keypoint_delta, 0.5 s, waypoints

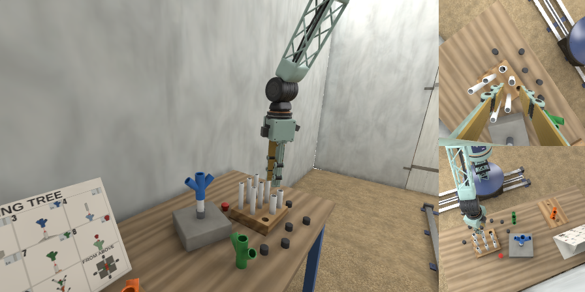R 217 335 739, -1 100 0, 9 0 -100, 46. Camera 534, 0 27 96, 100 -1 0

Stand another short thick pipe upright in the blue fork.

R508590501504499501501500501
